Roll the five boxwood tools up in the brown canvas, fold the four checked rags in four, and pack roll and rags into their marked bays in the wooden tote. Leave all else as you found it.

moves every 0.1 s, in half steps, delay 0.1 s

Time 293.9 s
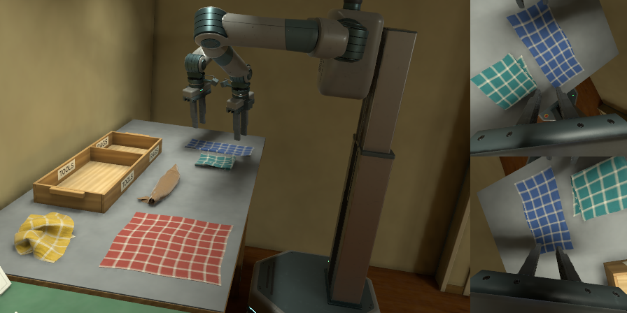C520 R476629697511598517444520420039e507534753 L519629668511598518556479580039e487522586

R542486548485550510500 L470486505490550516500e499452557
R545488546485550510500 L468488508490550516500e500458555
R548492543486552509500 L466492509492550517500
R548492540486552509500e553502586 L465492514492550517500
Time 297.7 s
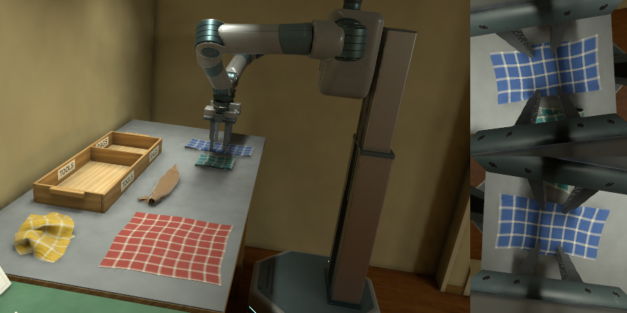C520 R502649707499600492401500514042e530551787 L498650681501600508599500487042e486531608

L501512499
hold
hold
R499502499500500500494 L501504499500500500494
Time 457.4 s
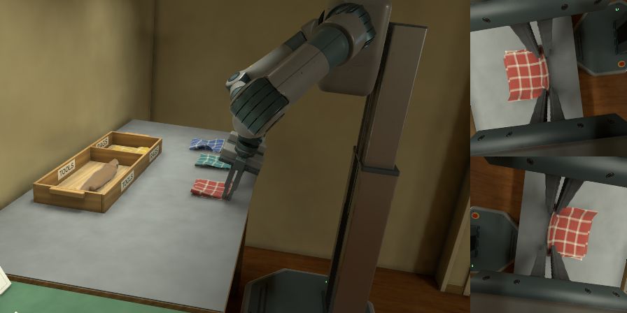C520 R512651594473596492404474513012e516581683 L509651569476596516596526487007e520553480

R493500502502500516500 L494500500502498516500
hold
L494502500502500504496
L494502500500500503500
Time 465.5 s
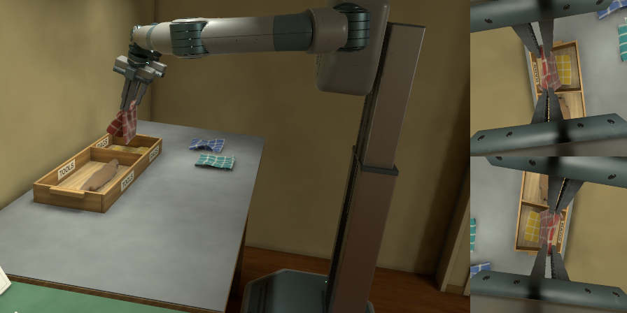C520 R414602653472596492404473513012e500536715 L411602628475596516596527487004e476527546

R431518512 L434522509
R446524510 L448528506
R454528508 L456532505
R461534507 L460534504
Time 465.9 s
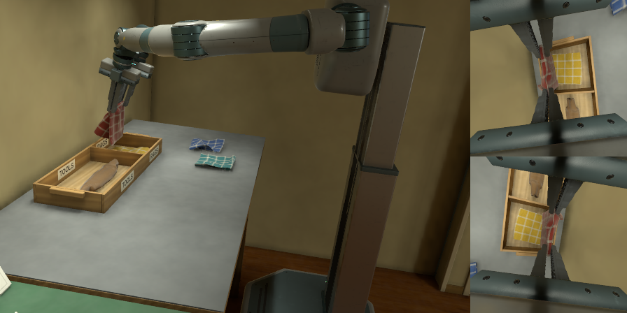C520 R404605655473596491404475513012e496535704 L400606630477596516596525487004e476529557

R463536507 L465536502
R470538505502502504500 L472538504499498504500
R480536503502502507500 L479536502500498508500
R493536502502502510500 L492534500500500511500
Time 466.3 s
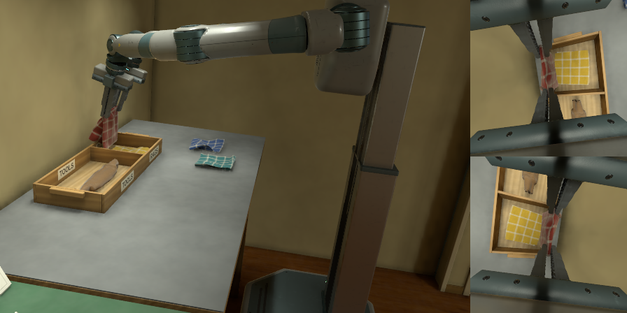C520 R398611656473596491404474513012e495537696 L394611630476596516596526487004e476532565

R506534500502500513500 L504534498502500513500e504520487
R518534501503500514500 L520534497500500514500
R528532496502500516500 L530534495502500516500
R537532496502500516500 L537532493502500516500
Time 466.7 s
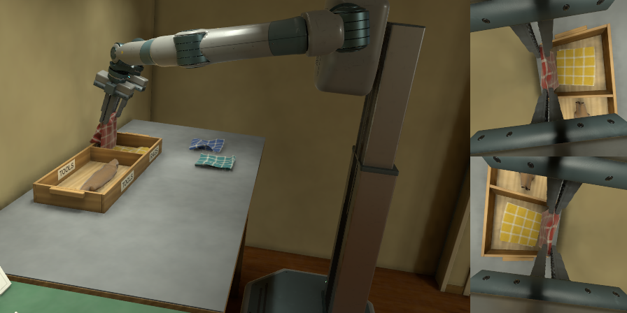C520 R398617656467594493406468513012e496541698 L394617630470594516594532488004e477535564

R541530495502500516500 L539532493503500514500
R544534495500500514500 L544532495503500514500
R544534495502500513500e524528539 L545534493503500511500
R547538495500500511500 L548538493503500511500
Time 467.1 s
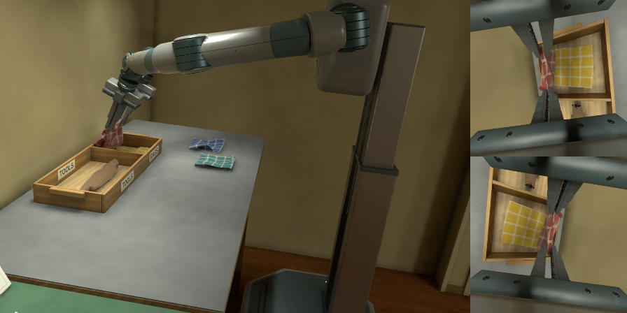C520 R402621655460591494409461512012e500546706 L399621630463591517591539488004e477538555

R548540496502500510500 L548540493502500510500
R549540495502500510500 L549540492502500510500
R549540495502500510500 L549540495502500510500
R549540495502500510500 L551540493502500510500
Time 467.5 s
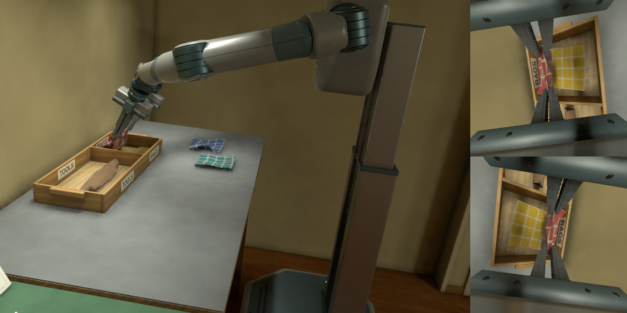C520 R410628654454589494412455512012e504550712 L407628629458589518589545489004e479542548

R548540496502500510500 L548540493502500510500
R547538495 L545538493
R544534495500500506500 L542534493500500506500
R540530496 L539530493
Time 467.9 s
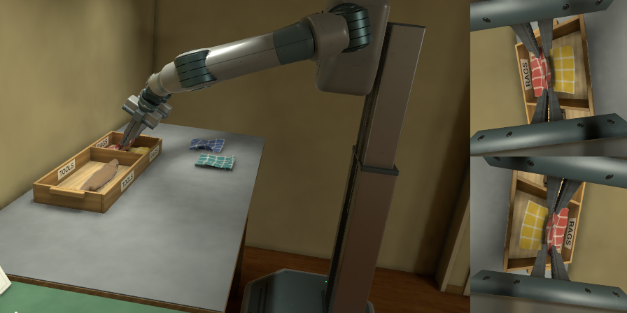C520 R417634653450586495414451512011e508556716 L413634628454586519587549489004e481547544

R537528496500500500500 L537528493
R534526496 L535526495499500499500
R534524496500500497500 L534524494
R531520496 L532522495
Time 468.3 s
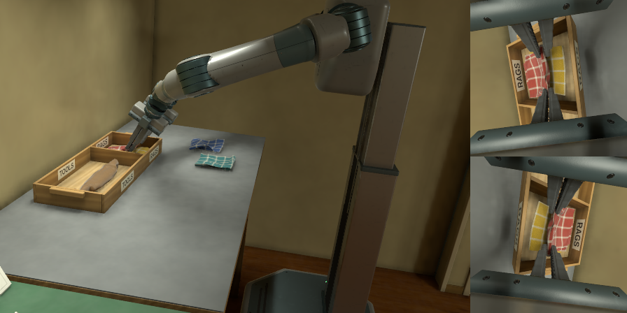C520 R422639652450586495414450512011e511559718 L419639627453586519586549489004e483550541

R527518498 L527518495
R521512498 L520512497e501504501
hold
hold
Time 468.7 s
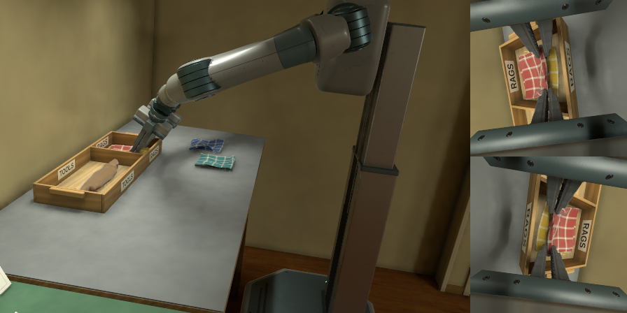C520 R426642652450587495414451512011e512562719 L422642627454587519586549489004e484552540

hold
hold
R500494500500500497510 L500492500501500499510
R499488501500500497512 L499488499500500497520
R500478500498500496500 L501478499500500494500
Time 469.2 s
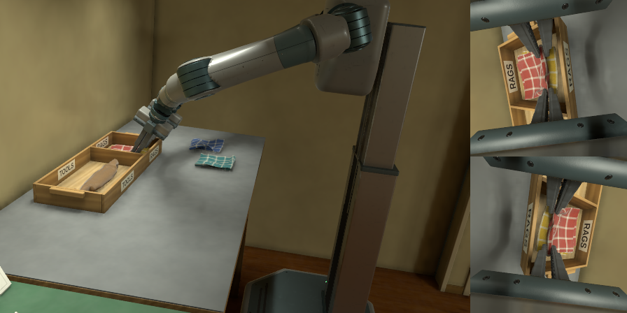C520 R426642652451587495413451512014e512562719 L423642627454587519587549488004e484552540

R504468498500500494500 L506468500498500493500
R511458497500500492500 L511458500500500492500
R517450497498500490503e485466507 L518450498498500490500
R523444497498500487500 L523444497498500487500
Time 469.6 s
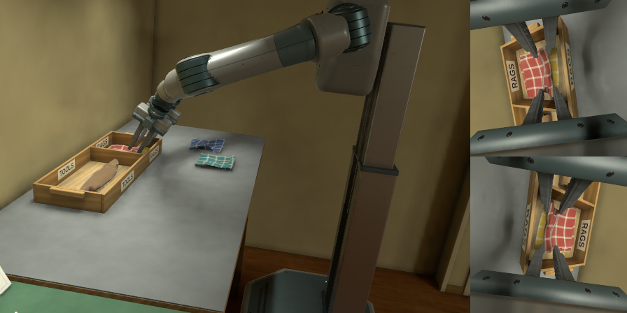C520 R426639652453588494412454512023e511559719 L423639626456588519588546488024e483549540

R527438495498500484505 L525438497498500484508
R532430495497500480500 L531428496497500480500
R535420495495500476504 L534420496495500476507
R537420496497500475500 L537420496497500475500
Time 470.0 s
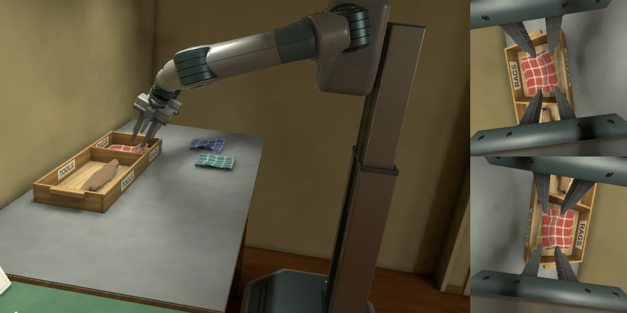C520 R429630651459591494409460512031e509553721 L426630626463591518591539488032e481543538

R534426496498500476500 L534428496498500476500
R525448497498500482500 L525450497498500482500
R514470497 L516468498
hold
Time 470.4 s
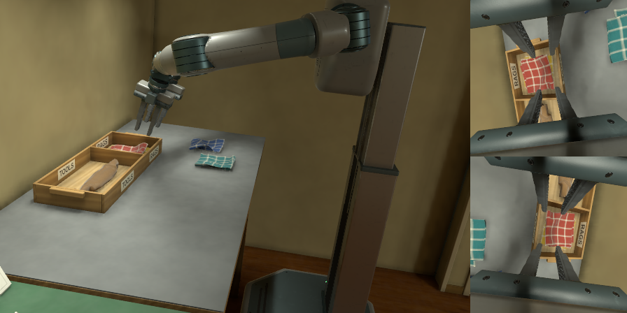C520 R433620651469595492405471513035e507547723 L430620625473595516595529488035e479536537

R503494500
hold
hold
hold
R531500502 L531500502e500498500
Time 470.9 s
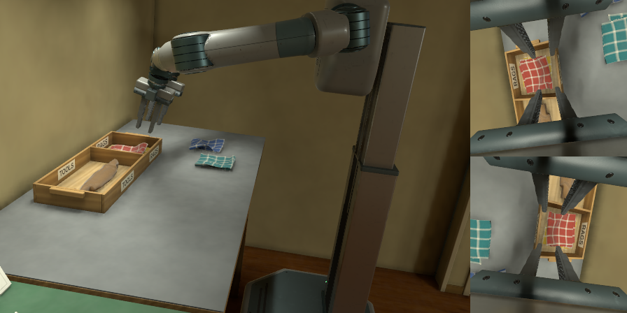C520 R435618651473596492404474513035e506546723 L431618625476596516596526488035e479535537

R564502505500500497504 L562502504500500497504e501502496
R602504509500500494500 L601504507500500494500e504504487
R625504511500500492503 L626506510498500493500e504510490
R639506511498500490500 L640506512498500490500
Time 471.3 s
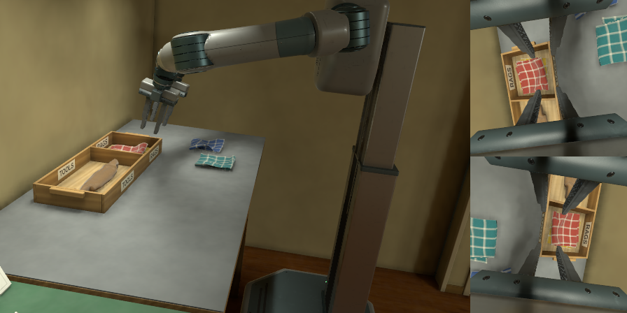C520 R441618651474596492404475513039e509546726 L438618626477596516596525488039e479535536

R646508512498500490503 L646508512498500490505
R647512510497500489500e544514553 L645510511497500489500
R647514513500500489500 L647514510497500489500
R649520512500500489500 L646520512498500490500
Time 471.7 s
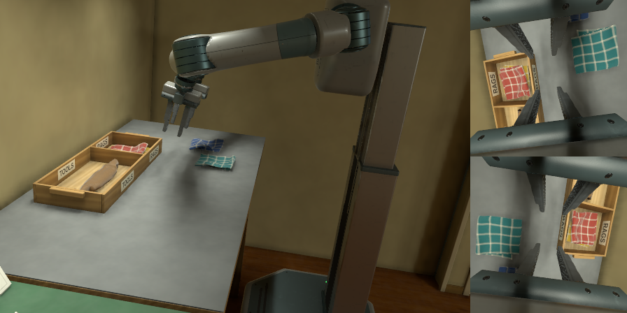C520 R459619653477597491403479514045e515549735 L456619627481597515597521488044e480537535

R649524512500498489500 L646524512498502490500
R646530512 L645530511500502492500
R643536512500500492500 L643536512500502492500e509548525
R642542511498500493500 L642540511498500493500
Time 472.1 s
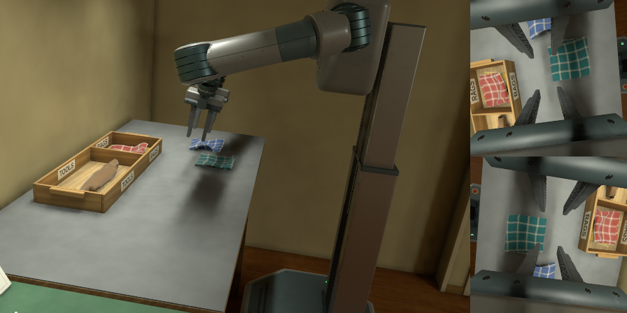C520 R481622655482598490402484513045e522552742 L477622629486598514598516487044e481543537

R637544509498500493500 L639544511498500493500
R629544510498500493500 L628542508500500494500
R611536509 L612538507500500494500
R578526505500500494500 L578524505
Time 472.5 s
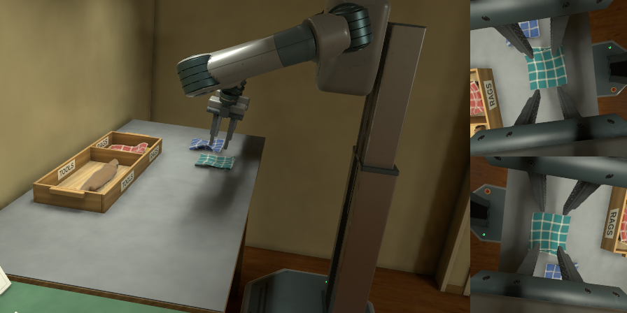C520 R504629657486598490402487513045e531559746 L501629631489598514598512487044e483551542

R545514502
hold
L507502498
hold
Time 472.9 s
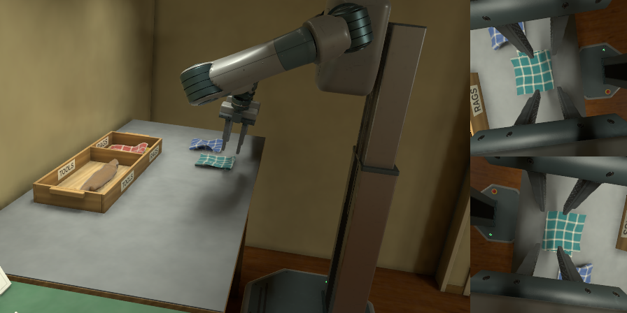C520 R514633658488599489402489513045e535562748 L510632632491599514599511487044e485556545

hold
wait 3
L500498497
hold
hold
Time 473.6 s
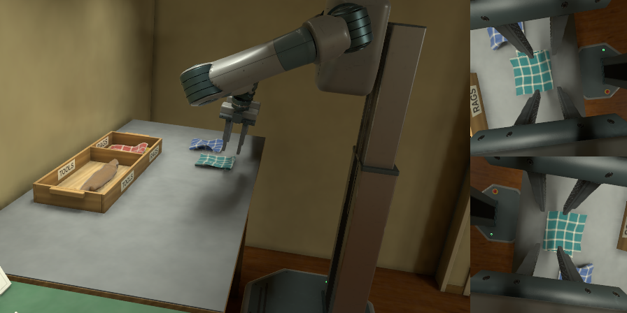C520 R514633658488599490401490513045e535562748 L510633632491599514599511487044e485557545

R501518501501500501503 L503518503500500500503
R503538503 L504540507
R504558504 L506560511
R506568506e520522502 L505568513
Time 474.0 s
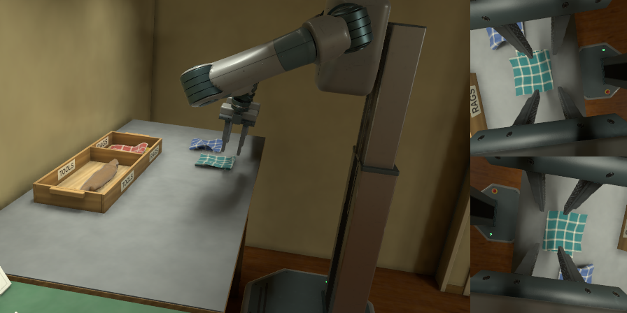C520 R514634658488599490401489513048e535563748 L510634632491599514599511487047e486558545

R504566504499500501500 L503566508
R503562503 L503562503
R503550500 L503550500501500501500
R501538499 L501538499
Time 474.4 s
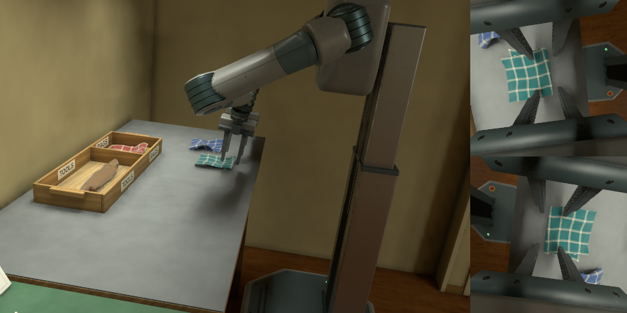C520 R514645659488599490401489513048e539567748 L511645634491599513599510487047e488564546

R501528499 L501528499
R501520499 L501520499
R501512499
L501506499
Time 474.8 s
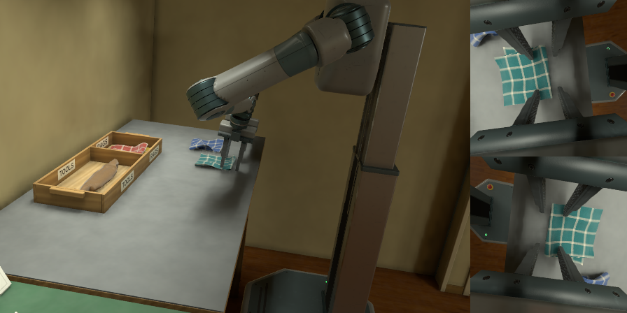C520 R514650659487599489402489513048e540569747 L511650634491599514599511487047e490567546

Le497496503
hold
hold
hold
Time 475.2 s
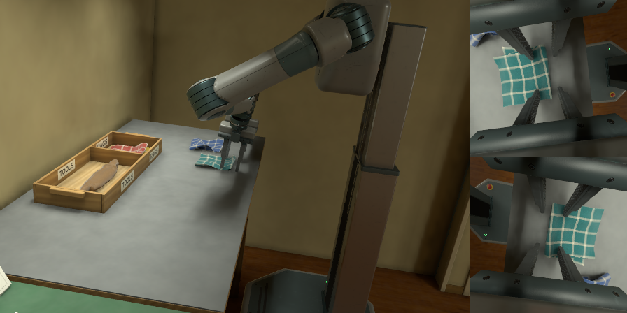C520 R514651659487599489402489513047e540569747 L511651634491599514599511487047e490566546

R499502499501500501495 L499504499500500503495
R497502500502500504489 L497504500502500504490
R494502500 L492502500502500507500
R492500500500500506495 L490502502502500507494
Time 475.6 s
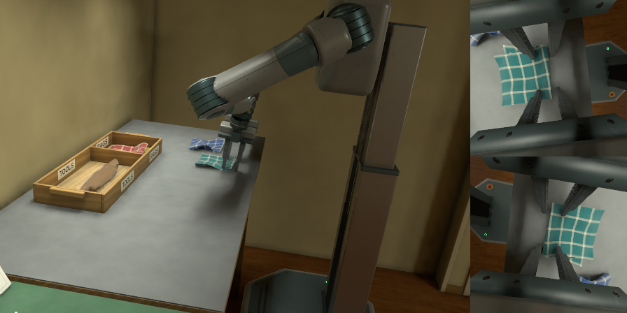C520 R514651659487599490402489513037e540569747 L511651634491599514599511487037e490566546

R489500500500500506500 L487502502500500508500
R489500500500500508494 L489502500500500508494
R489500500500500508500 L487502502502500510500
R492500500502500510494 L489502500502500510493
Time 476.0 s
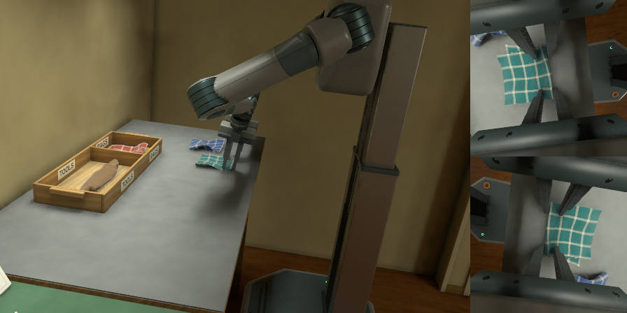C520 R513651659485598490402487513026e540569747 L510651634489598514598513487026e490566547

R489500500502500510500 L487502502503500511500
R492500500502500513494 L490502502502500513495
R489500500502500516500 L489502500503500517500
R493500499502500516495 L490502502503500517494
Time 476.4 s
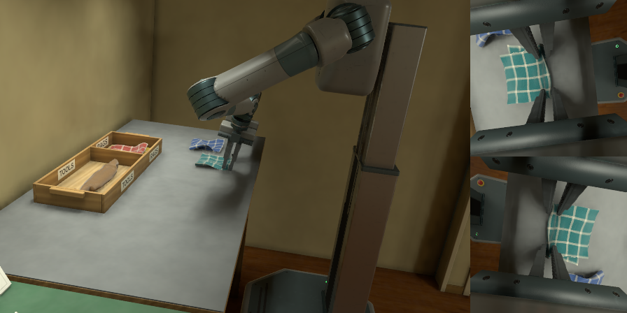C520 R512651659481598491402482513015e541570747 L509651634485598514598517487015e490567547

R492500500502500521500 L487502502505500521500
R492500500503500523497 L487502502505500524495
R492500500503500523500 L487502502505500524500
R493500502502500518500 L489502500503500520500
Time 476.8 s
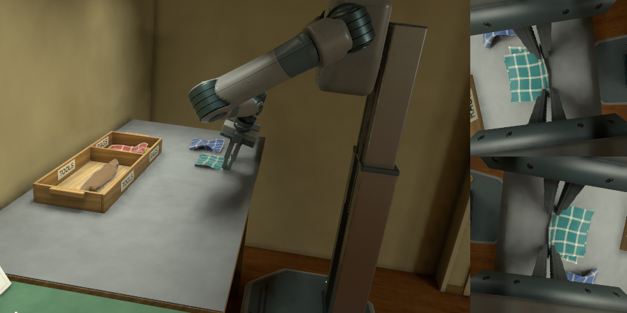C520 R510651659471595492405472513008e543572747 L507650634475596516596527487010e491569548

R494500500 L489502500502500513495
L489504500500500508495
L499504499500500503500
hold
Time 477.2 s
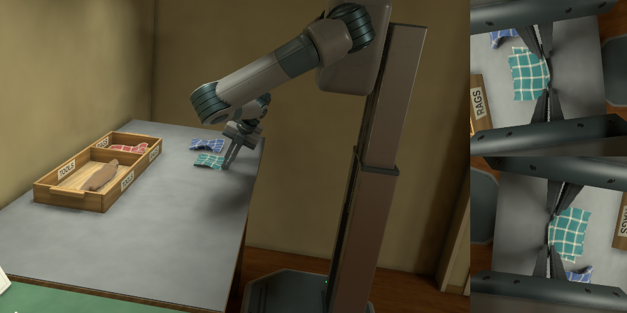C520 R510650659464593492407465512007e545574747 L506650635468593517593535488005e492570548

hold
L503504497500500500490
hold
hold
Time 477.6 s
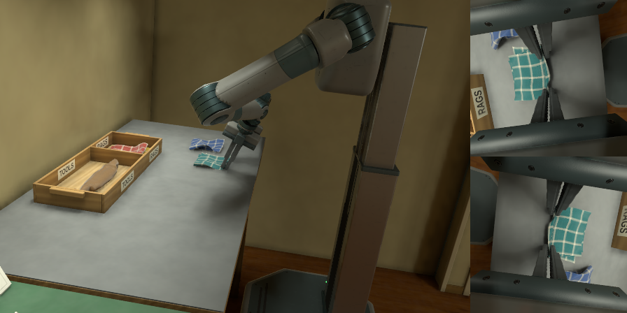C520 R509650659464593493407465512007e545574747 L506650635467593517593536488005e492570549

L503504497
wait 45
R494490500 L500492497
R492476500 L494480497
R486460500500500500495 L489464497
